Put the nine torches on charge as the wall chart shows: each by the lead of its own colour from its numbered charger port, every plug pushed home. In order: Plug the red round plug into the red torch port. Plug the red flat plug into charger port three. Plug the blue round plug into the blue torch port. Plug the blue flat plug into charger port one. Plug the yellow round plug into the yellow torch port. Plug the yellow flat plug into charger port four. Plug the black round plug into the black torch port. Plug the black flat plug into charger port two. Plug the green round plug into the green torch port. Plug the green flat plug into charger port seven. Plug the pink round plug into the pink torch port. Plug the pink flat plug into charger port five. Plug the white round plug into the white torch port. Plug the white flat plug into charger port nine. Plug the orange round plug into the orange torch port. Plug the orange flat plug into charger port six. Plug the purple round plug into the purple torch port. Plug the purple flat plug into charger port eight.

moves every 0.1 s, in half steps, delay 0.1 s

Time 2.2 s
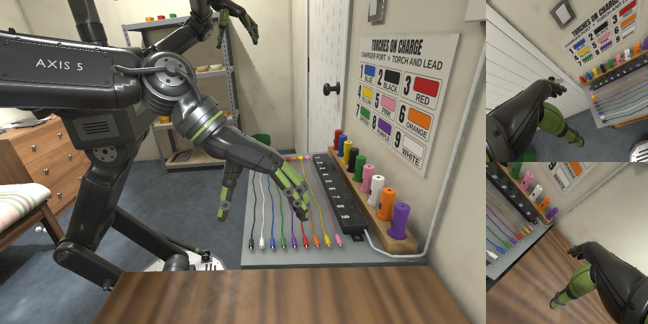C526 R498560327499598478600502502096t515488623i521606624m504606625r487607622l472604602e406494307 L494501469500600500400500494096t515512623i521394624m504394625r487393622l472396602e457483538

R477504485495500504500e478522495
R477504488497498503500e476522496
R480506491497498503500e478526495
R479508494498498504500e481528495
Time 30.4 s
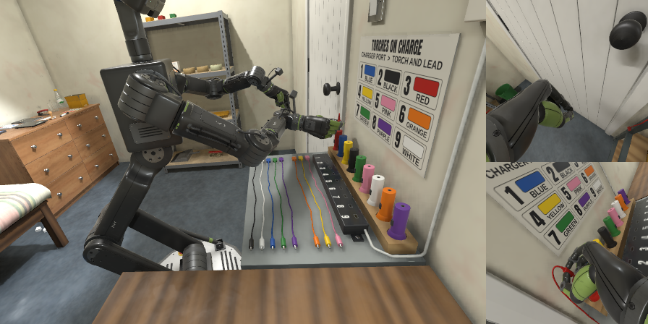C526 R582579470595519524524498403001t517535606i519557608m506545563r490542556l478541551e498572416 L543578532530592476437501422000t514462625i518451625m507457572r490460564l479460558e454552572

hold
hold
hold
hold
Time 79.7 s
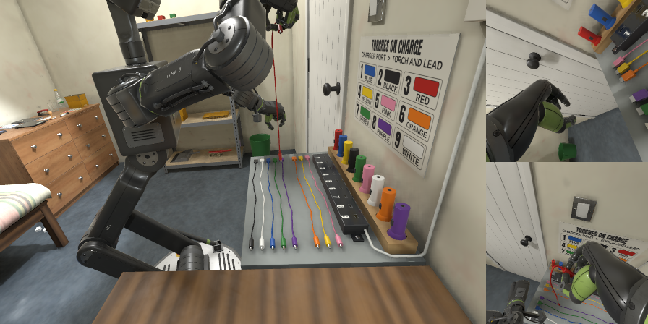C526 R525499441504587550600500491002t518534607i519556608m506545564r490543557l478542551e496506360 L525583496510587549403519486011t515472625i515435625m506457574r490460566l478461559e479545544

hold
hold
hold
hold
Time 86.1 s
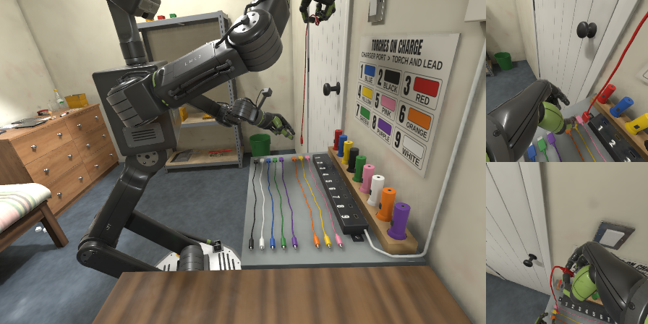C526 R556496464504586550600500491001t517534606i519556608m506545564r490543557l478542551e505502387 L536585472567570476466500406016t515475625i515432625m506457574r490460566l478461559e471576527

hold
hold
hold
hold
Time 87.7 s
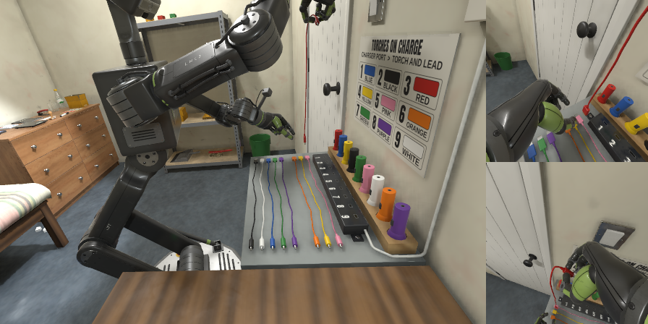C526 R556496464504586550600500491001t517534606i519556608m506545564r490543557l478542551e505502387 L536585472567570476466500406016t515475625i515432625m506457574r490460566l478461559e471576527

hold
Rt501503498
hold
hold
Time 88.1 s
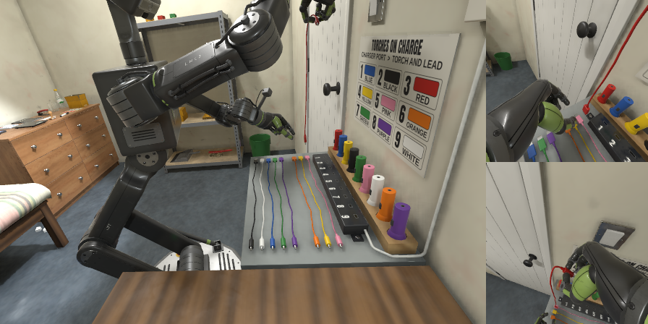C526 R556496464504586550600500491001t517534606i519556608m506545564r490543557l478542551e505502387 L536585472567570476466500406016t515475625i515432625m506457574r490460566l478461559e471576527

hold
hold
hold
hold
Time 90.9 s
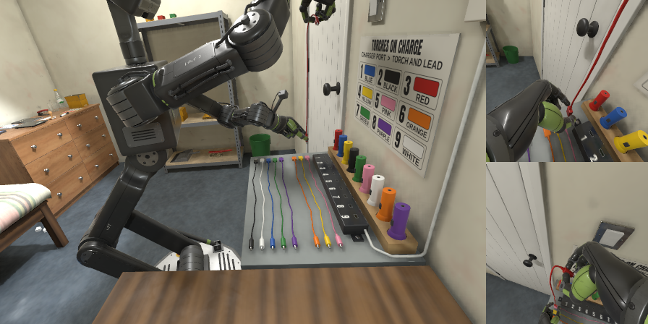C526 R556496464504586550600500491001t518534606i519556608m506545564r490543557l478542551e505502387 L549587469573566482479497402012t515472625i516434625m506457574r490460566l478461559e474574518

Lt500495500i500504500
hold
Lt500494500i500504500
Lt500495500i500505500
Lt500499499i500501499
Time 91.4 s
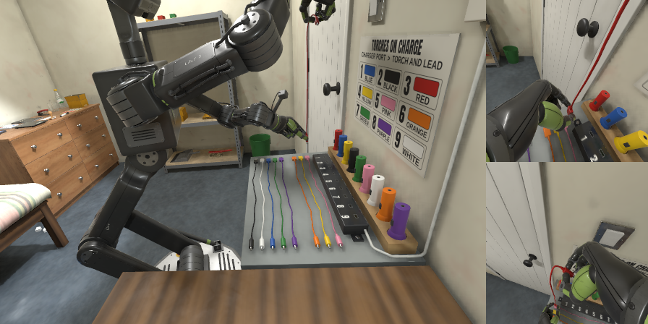C526 R556496464504586550600500491001t518534606i519556608m506545564r490543557l478542551e505502387 L549587469573566482479497402006t515468625i516437625m507457574r490460566l478461559e474574518

Lt501493498i501507498m500500499r500500499l500500499
Lt501486495i502513495m500500497r500500497l500500497
Lt502483494i503516495l501500497
Lm500500497r500500497
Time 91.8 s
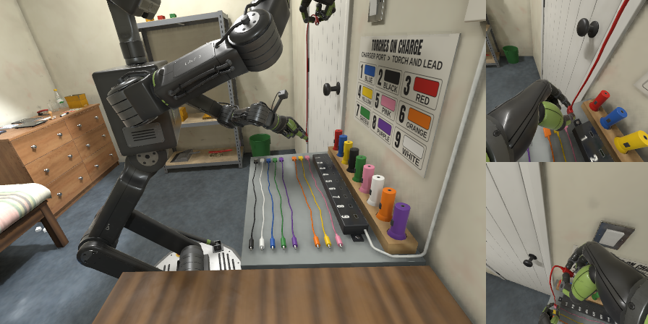C526 R556496464504586550600500491001t518534606i519556608m506545564r490543557l478542551e505502387 L549587469573566482479497402004t515466624i516439625m507457573r490460565l478460558e474574518

Lm500500497r500500497l501499498
Li501516494m500500497l501499498
Li501517494m500500497r500500497l500500498
Lm500500497l500500498
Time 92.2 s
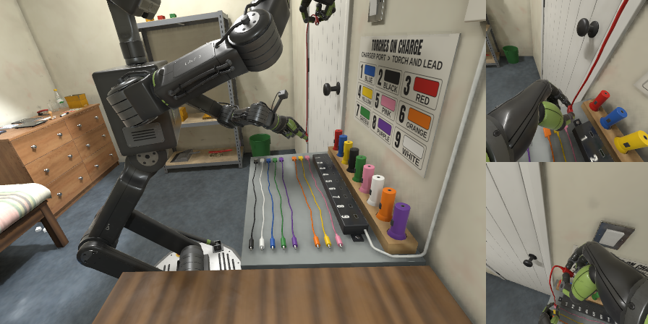C526 R556496464504586550600500491001t518534606i519556608m506545564r490543557l478542551e505502387 L549587469573566482479497402003t515465624i516439625m507456569r490460561l479460555e474574518

Lm500500497r500499497l500500498
hold
Li503516494m500500497r500499498l500499498
hold
R497500503
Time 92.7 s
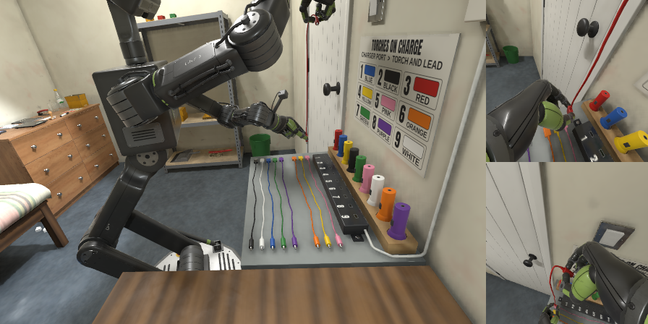C526 R556496464504586550600500491001t518534606i519556608m506545564r490543557l478542551e505502387 L549587469573566482479497402003t515465624i515439625m507456565r490459558l479459552e474574518

R500510503503504497500 Lm500499499r499499499l500499499
R501522504506510495500 L497498505
R504542505511518491500e505530478 L495496519501504502500
R505558506515524487500e505542468 L495492538502508506500
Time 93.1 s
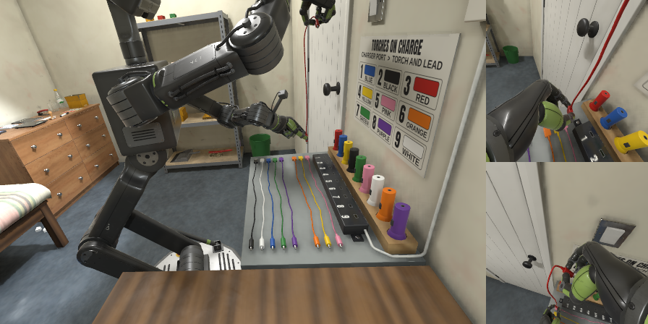C526 R556498465507585552599499488001t518534606i519556608m506545564r490543557l478542551e505504386 L549587470573566482479497402003t515466624i516439625m507456563r490458556l478458551e474574518

R504568507517526486500 L493488555506512511500
R505570509519526485500 L492486569507514512500e489484571
R506572511519528485500 L493486576506516513500e485480577
R506572511520528486500 L493486576507516515500e480480576
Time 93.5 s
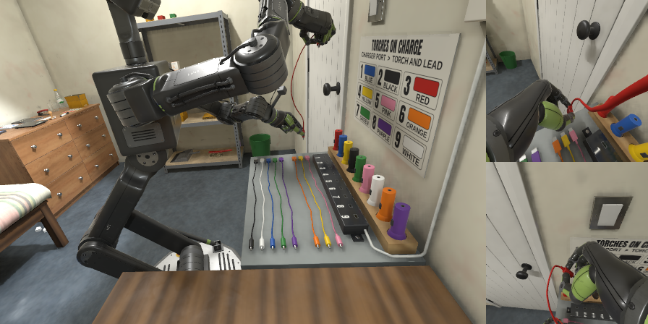C526 R559512466526577559595491469001t518534606i519556608m506545564r490543557l478542551e506514380 L548586480567571479471499404003t515466624i516439625m507455563r490458556l478458551e472573529

R506570508520528486500 L491484574509516514500e477478570
R509572505519528485500 L491486574509516514500e473476568
R514572504519528485500 L491486574507516515500e471474565
R515572503519528485500 L493486576507516515500e470474561
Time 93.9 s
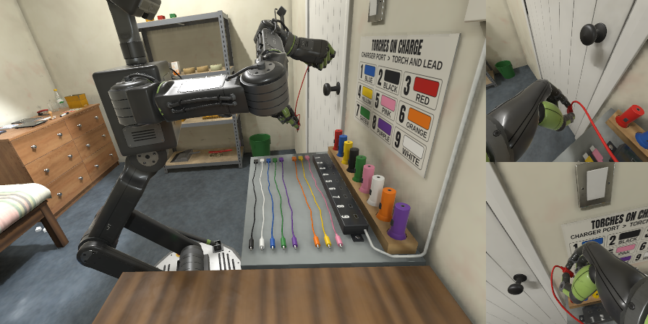C526 R562528468547564561585487449001t518534606i519556608m506545564r490543557l478542551e507525380 L546584496557579476460501408003t515466624i516439625m507455563r490458556l478458551e468568545

R517572502519528485500 L493486576507516512500e469472559
R518572500519528485500 L493486573507516512500e468470555
R520572499520528486500 L493486573507516515500e468470549
R520570499520528486500 L493486573507514515500e468468547
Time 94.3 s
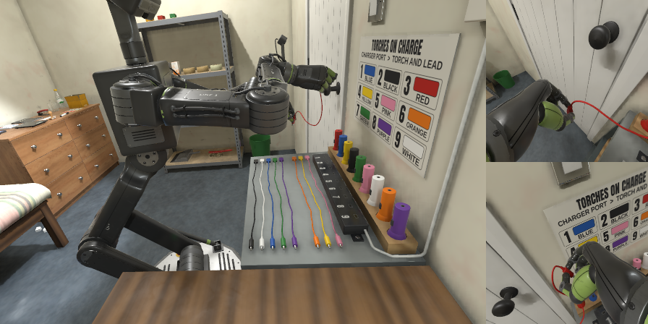C526 R567543468565550557571487431001t518534606i519556608m506545564r490543557l478542551e508538385 L545581513545585475449502414003t515466624i516439625m507455563r490458556l478458551e461562558

R520572502519528485500e487576547 L492486572507514512500
R520572502519528485500e478592555 L492486566507514512500
R520572502519528485500t499503498e469592557 L494490549506512511500
R523570502519526485500t499504498i501494497e466580559 L495492532502508506500
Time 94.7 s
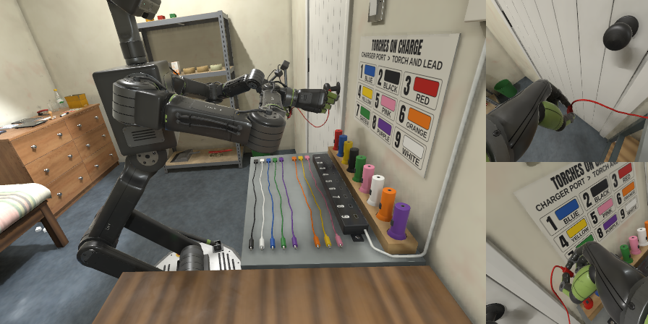C526 R572558468581534548554491416001t518534606i519556608m506545564r490543557l478542551e505554394 L543579528534591476440501420003t515466624i516439625m507455563r490458556l478458551e454555567

R528566506515522487500t500505498i502493496r499500499e468560562 L497494515
R532560507512518490500t501506497i502492495m500500499e470546564 L497496503501500502500
R526548507508514494500t501507497i502491495e476528553
R518538503505508496500t501508496i501490494 L499498496502500499500
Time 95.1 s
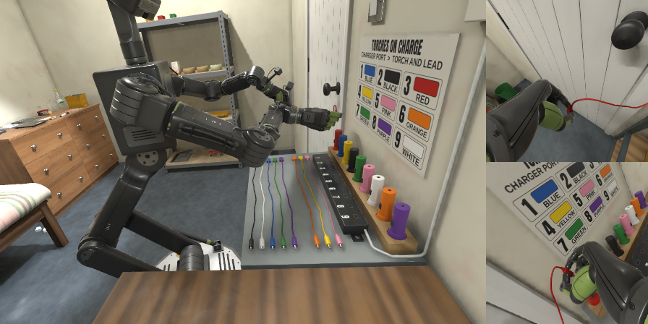C526 R579572470591521537538497408001t517534606i520555608m506545563r490543556l478542551e498567406 L543578533530592476437500422003t515466624i516439625m507455563r490458556l478458551e452553570

R508522501t500506497i500492495
R502512499t500503498i499495497r500501499
Rt500502499r500501500
Ri501495497
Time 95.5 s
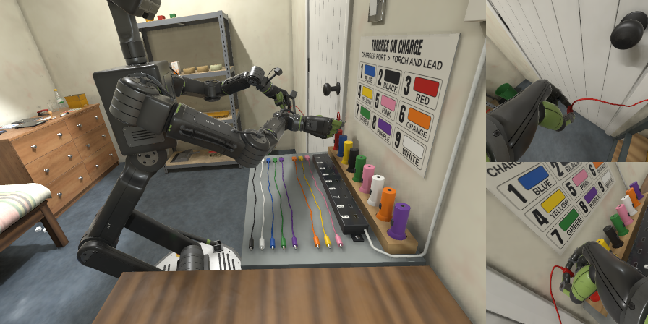C526 R582578470592519534535498406001t517534606i519555608m506545563r489543556l478542551e496570411 L543578533531592476437501422003t515466624i516439625m507455563r490458556l478458551e452554570

Rm500500501
hold
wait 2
R499496496
R499496493 L501498494
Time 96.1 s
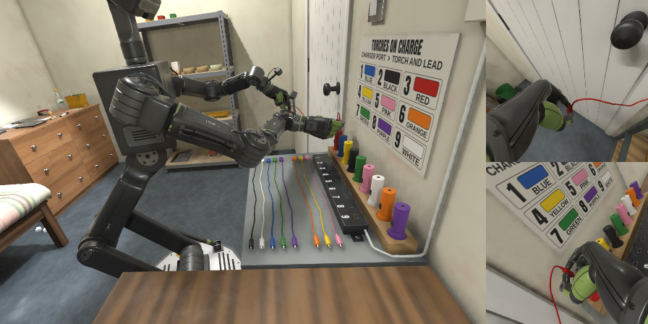C526 R582579470592519534535498406001t517534607i519556608m506545563r490543556l478542551e496570411 L543579533531592476437501422003t515466624i516439625m507455563r490458556l478458551e452554570

hold
L499496496
hold
hold
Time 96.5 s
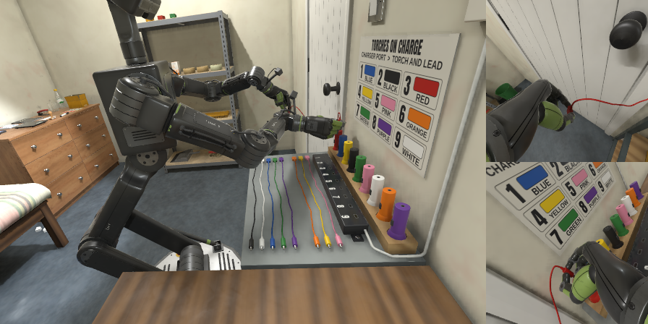C526 R582578470592519534535498406001t517534607i519556608m506545563r490543556l478542551e496570410 L543579532531592476437501422003t515466624i516439625m507455563r490458556l478458551e452554569

R496504501506500492500e474532516
R496510501511500485500e449560529
R495512497508502488500t500503498e456550526
R496508495t500504498i501494496e479522512
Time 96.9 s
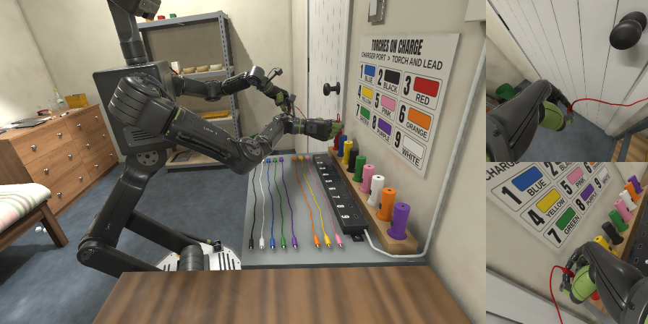C526 R582580470593512534534501406001t517534607i519556608m506545563r490543556l478542551e491576413 L543578532531592476437501422003t515466624i516439625m507455563r490458556l478458551e452554569

R497504497497500497500t500503498i501495497m500500499e492506506
R499504496495500497500
R497508497495500497500m501500500
R497508497493500498500m500500501
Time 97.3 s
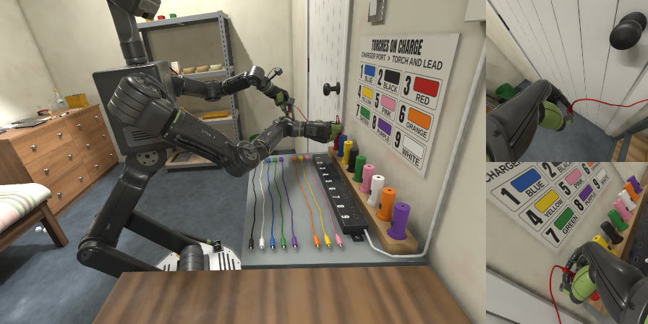C526 R582581470594510534534498406001t518534606i519556608m506545563r490543556l478542551e488579415 L543578532531592476437501422003t515466624i516439625m507455563r490458556l478458551e453554569

R499506498i501494496
Rt500504498i502493496
Rt500505498i502492496m500500499
R499504496500500500500t500506497i502492495
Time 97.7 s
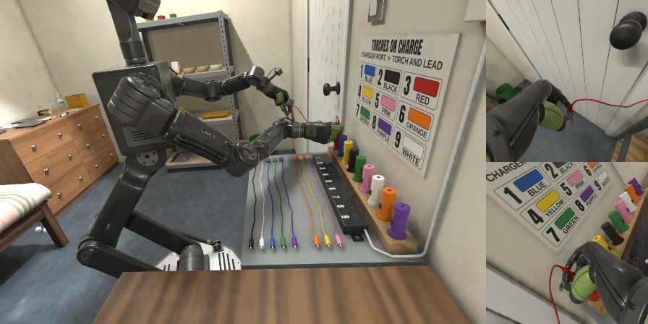C526 R582581470594510533534495406001t518534606i519555607m506545564r490543556l478542551e488579415 L543578532531592476437501422003t515466624i516439625m507455563r490458556l478458551e453554569

Rt500508496i501491494
Rt500510495i501489493
R499504496496500501500t501516491i502484489m500500501
R499506496493500501500t501517490i503483488
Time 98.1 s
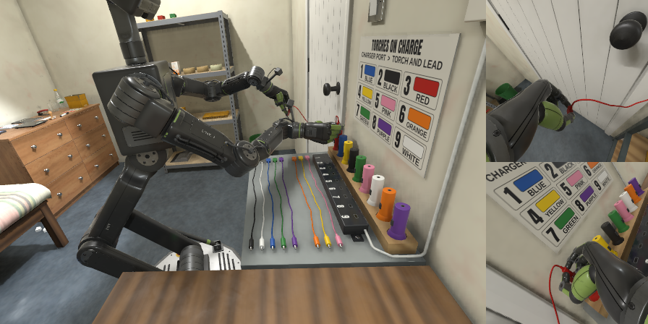C526 R582581470594510533534495406001t518534606i519555607m506545563r490543556l478542551e488579415 L543578532531592476437501422003t515466624i516439625m507455563r490458556l478458551e453554569

R499512496489500499500t501518490i504482487
R499518496487500497500
R498520494487500497500m500500499
R498524494487500497500
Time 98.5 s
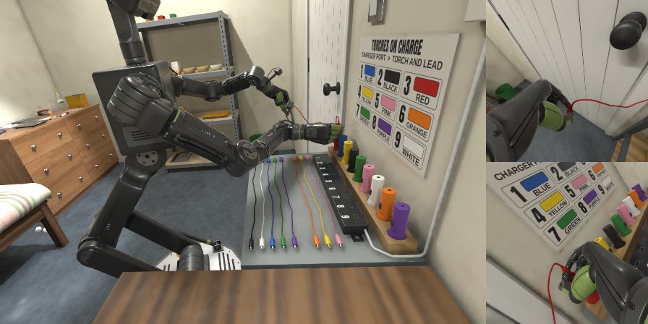C526 R582582470594511533534487407000t520535606i519555607m506545563r490543556l478542551e488579415 L543578532531592476437501422003t515466624i516439625m507455563r490458556l478458551e453554569

R498524494487500497500
hold
R499508496503502503500
R497500497514502507500
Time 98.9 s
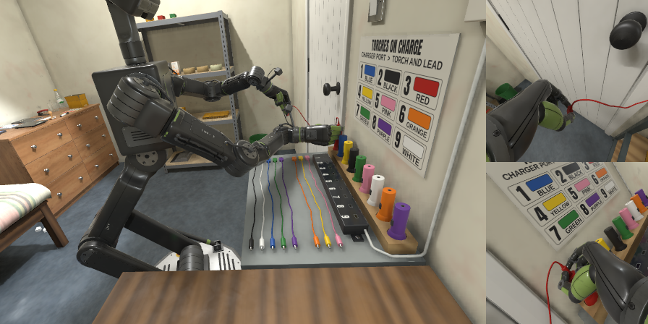C526 R582583470594510532534480408000t521535606i519555607m506545562r490543556l478542551e488579415 L543578532531592476437501422003t515466624i516439625m507455563r490458556l478458551e453554569

R497500497512500505500 L499498498
hold
hold
R497500497t499513493i503485490
Rt499505498i501494497
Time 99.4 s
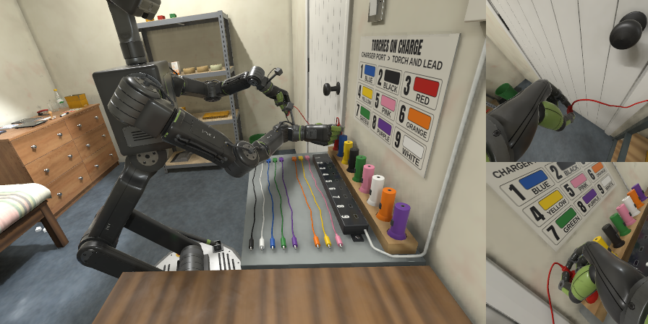C526 R582583470594511533534487407000t520535606i519555608m506545562r490543556l478542551e488579415 L543579532531592476437501422003t515466624i516439625m507455563r490458556l478458551e453554569

R497498497t500499500i500501500
R496498495500500503500t501497501i500503500
R488492492502502509500t501495501i500505500
R475486489505502512500t499492501i499509499m500499505r500498503l501498503
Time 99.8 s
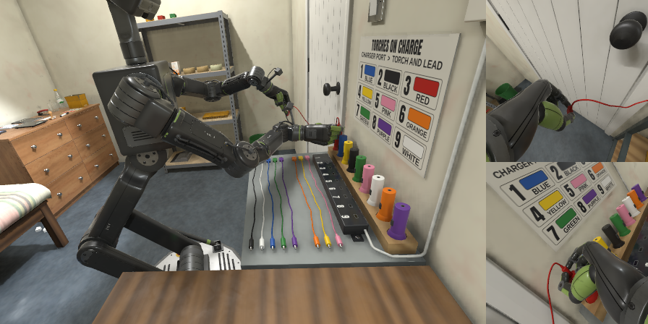C526 R582583470594512533534487407003t520533606i519557608m506545562r490543556l478542551e488580415 L543579532531592476437501422003t515466624i516439625m507455563r490458556l478458551e452554569

R462480482503502516500t498495500i499507500m500499506r500499503l500499503
R454480476498500520500t498499499m500501507r500498506l500499504
R449482467488494520500t498502499m500500506r500499503l500499502e495514447
R444486458480488517500m500500505r500500502l500500502e495512431
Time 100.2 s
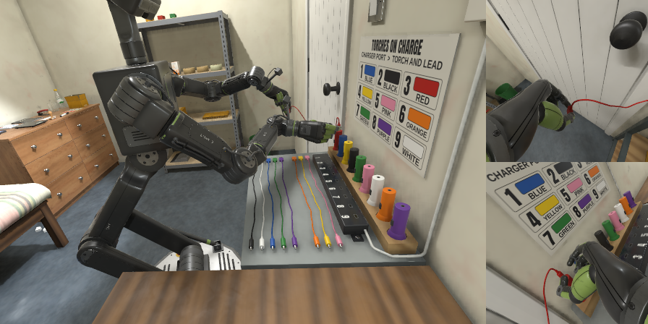C526 R574581466592523532534492406013t519527607i518565608m506544568r490542560l478541554e486583409 L543579532531592476437501422003t515466624i516439625m507455563r490458556l478458551e452554569

R445488452476484515500m500499504r500500502l501498503e493510423
R446490454475484513500e492508427
R455492462478486511500r500500502l501499503e494502443
R468496474485490507500r500500502e497500461
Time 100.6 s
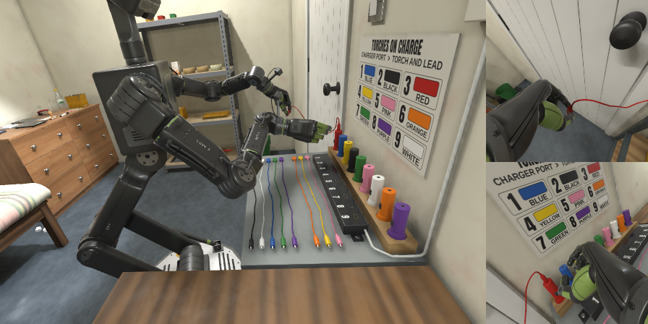C526 R562579457585539536545482413011t517529606i518565608m506543574r490541563l478539558e484585394 L543579532531592476437501422003t515466624i516439625m507455563r490458556l478458551e452554569

R484496487493496504500
R493498495
R499496498500500500500r500499501
hold
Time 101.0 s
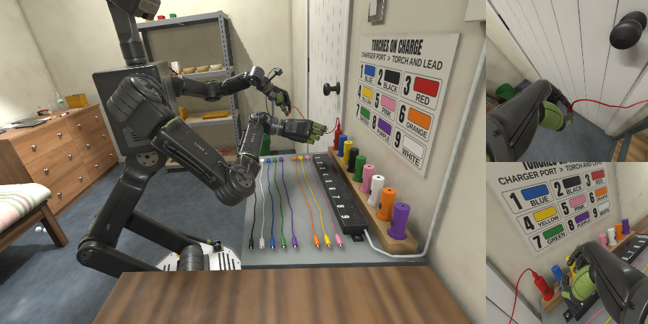C526 R558579454581545537550478416011t517529606i518565608m506543574r490541565l479539559e483585389 L543579532531592476437501422003t515466624i516439625m507455563r490458556l478458551e452554569

B500500499
B501501490
B502503474
B504506457
B505508444
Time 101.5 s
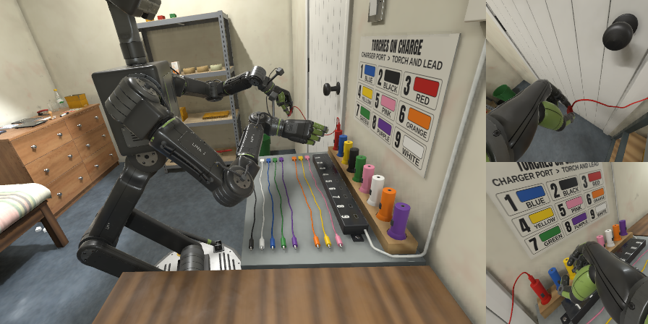C526 R558579450583545534547478415011t517529606i518565608m506543574r490540566l479539559e482585387 L546578528530592475435501424003t515466624i516439625m507455563r490458556l478458551e457554568

B506509437
B506508436
Lt503485495r500499499 B506507443
B504506455
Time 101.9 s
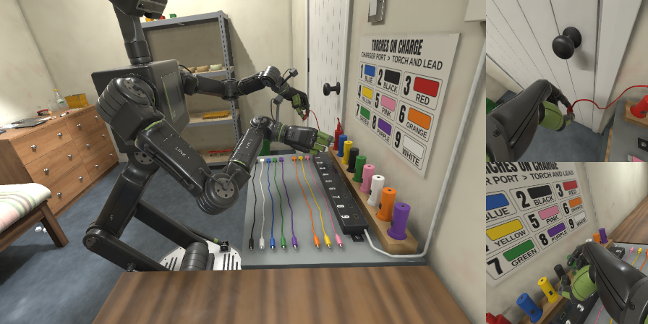C526 R558579428587545519531478408011t517529606i518565608m506543574r490540566l479539559e471585379 L559579507525592470422501437003t515466624i516439625m507455563r490458556l478458551e479554562

B503504472
hold
hold
hold
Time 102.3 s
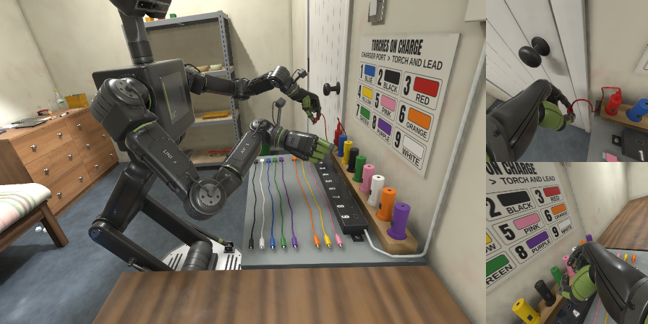C526 R556579416589545511523478405011t517529606i518565608m506543574r490540566l479539559e465585376 L565579495522592468417501445004t516466624i516439625m507455563r490457556l478458550e490554557

hold
hold
hold
hold
R490500490495496504500t499490501i498510500 L495498488499496498500
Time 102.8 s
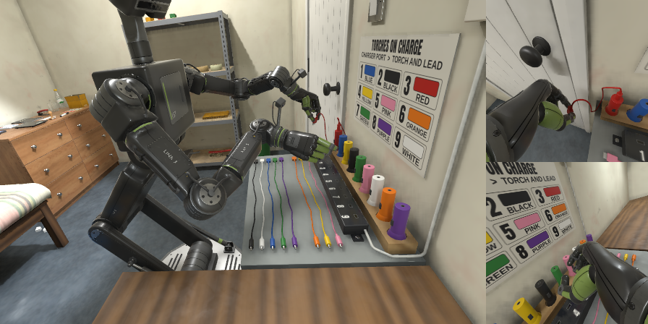C526 R556579416589545511523478405011t517529606i518565608m506543574r490540566l479539559e465585376 L565579495522592468417501444004t516466624i516439625m507455563r490457556l478458550e489554558

R480504482491490508500t497484508i497520511 L491500476497492497500
R470508470485482513500t498481515i498520517 L488502463496488495500
R462508464481478515500t500484515 L486504455496486495500
R458510462480476519500t500489510i500505506 L485504450495484497500
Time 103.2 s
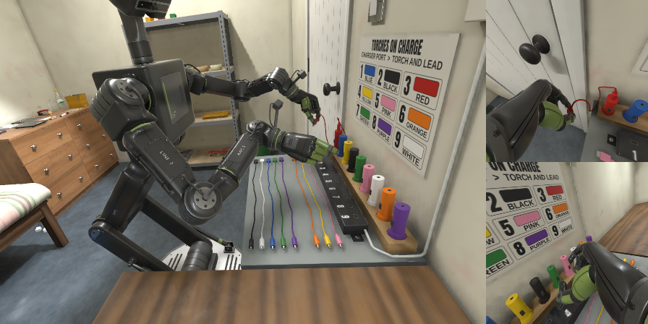C526 R553580413585551514531473409035t515514615i515584619m506543574r490540566l479539559e462584369 L564579491525591467420501440004t516466624i516439625m507455563r490457556l478458550e491556554

R460510463480476519500t501495504i500502502 L485504450493482495500
R461510462478474518500t500498501e467462426 L486506452495482494500
R460510463478474518500i500501500 L486506452495484494500t500485495i502516494
R461510465478476518500t499500500 L486506452495484497500e518512452
